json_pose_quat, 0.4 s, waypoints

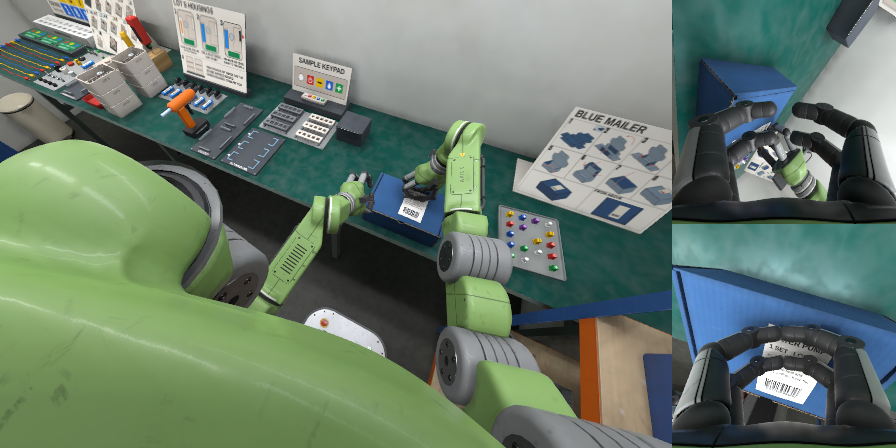R 608 5 84, -5 19 -98, 28 -94 -20, 0, tips 18 -8 130, 18 5 130, -18 6 129, -18 -7 130. L 509 142 146, 83 -10 -56, 53 45 71, 14, tips 18 15 131, 18 -15 130, -18 -15 131, -18 15 131. Base. Camera 91 31 715, 42 22 -88, 46 -89 0
{"right": {"position": [0.608, 0.005, 0.084], "rotation": [0.100, -0.985, -0.143, 0.010], "gripper": 0.000, "thumb": [0.018, -0.008, 0.130], "index": [0.018, 0.005, 0.130], "middle": [-0.018, 0.006, 0.129], "ring": [-0.018, -0.007, 0.130]}, "left": {"position": [0.509, 0.142, 0.146], "rotation": [0.423, 0.480, 0.740, 0.207], "gripper": 0.014, "thumb": [0.018, 0.015, 0.131], "index": [0.018, -0.015, 0.130], "middle": [-0.018, -0.015, 0.131], "ring": [-0.018, 0.015, 0.131]}, "base": [0.000, 0.000, 0.000]}

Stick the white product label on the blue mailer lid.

{"right": {"position": [0.572, 0.004, 0.080], "rotation": [0.104, -0.985, -0.138, 0.013], "thumb": [0.018, -0.007, 0.129], "index": [0.018, 0.002, 0.129], "middle": [-0.018, 0.004, 0.129], "ring": [-0.018, -0.006, 0.129]}, "left": {"rotation": [0.423, 0.480, 0.740, 0.209], "middle": [-0.018, -0.016, 0.131]}}
